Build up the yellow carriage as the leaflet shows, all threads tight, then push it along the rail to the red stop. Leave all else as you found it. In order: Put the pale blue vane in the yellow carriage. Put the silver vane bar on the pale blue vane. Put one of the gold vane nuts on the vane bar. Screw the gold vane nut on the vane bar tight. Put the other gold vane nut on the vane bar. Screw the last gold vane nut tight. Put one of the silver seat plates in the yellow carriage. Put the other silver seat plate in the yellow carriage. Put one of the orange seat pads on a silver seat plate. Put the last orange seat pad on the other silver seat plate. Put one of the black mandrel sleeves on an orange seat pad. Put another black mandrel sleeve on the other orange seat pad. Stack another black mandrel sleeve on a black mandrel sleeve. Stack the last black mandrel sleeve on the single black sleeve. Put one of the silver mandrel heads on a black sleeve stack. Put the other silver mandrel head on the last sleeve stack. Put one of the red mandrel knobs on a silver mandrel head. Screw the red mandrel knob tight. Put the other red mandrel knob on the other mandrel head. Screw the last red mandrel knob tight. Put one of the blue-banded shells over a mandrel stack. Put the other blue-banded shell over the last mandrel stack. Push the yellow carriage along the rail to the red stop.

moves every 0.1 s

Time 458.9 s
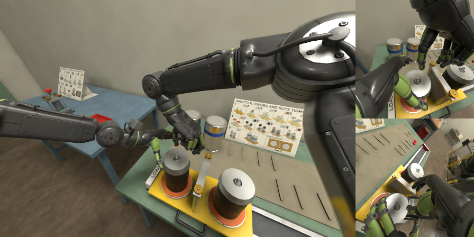C535 R512576320491599494592506462051t515514624i524580626m506580626r490540566l479539560e551506293 L496586324563574476459505409096t515524616i521382616m504381618r487381614l472384594e398519279 E500534

L453486511505508507500e456545476
L451487510505509508500
L451487510505508509500
L453487510505508509500
L453487510505509509500
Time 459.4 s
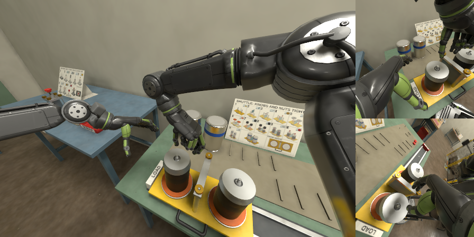C535 R512576320491599494592506462051t515514624i524580626m506580626r490540566l479539560e552506293 L468579330547585476445506417096t515524616i521382616m504381618r487381614l472384594e382535267 E500534

L452487510505509509500e494504490
L451487510505509508500e496500492
L451487510504508508500
L452487510504508509500
L453488510505508509500
